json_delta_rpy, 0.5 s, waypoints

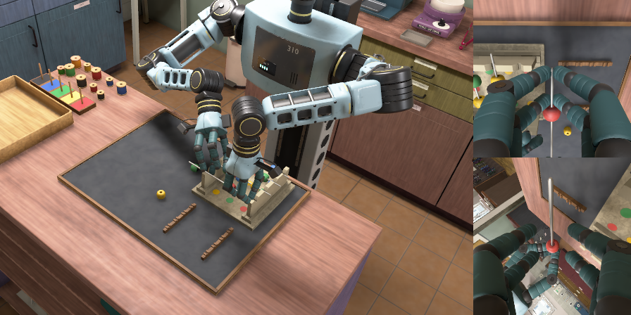R 499 73 155, 56 61 -56, -71 0 -71, 32, tips 19 -24 131, 19 24 131, -19 24 131, -19 -24 131. L 515 174 143, 0 5 -100, 100 0 0, 0, tips 19 8 131, 19 -8 131, -19 -8 131, -19 8 131. Base. Camera 1174 576 949, -62 -41 -67, -61 79 8

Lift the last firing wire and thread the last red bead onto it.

{"right": {"position": {"x": -17.9, "y": -105.9, "z": 19.7}, "rotation": {"roll": -5.1, "pitch": -0.2, "yaw": 7.5}, "thumb": {"thumb_x": 0.0, "thumb_y": -0.1, "thumb_z": 0.5}, "index": {"index_x": 0.0, "index_y": 0.0, "index_z": 0.2}, "middle": {"middle_x": 0.0, "middle_y": 0.0, "middle_z": -0.3}, "ring": {"ring_x": 0.0, "ring_y": 0.3, "ring_z": -0.4}}, "left": {"position": {"x": -0.1, "y": -1.0, "z": 0.3}, "thumb": {"thumb_x": 0.0, "thumb_y": -3.2, "thumb_z": -1.5}, "index": {"index_x": 0.0, "index_y": 7.0, "index_z": -2.8}, "middle": {"middle_x": 0.0, "middle_y": 5.3, "middle_z": -2.2}, "ring": {"ring_x": 0.0, "ring_y": -4.4, "ring_z": -1.9}}}
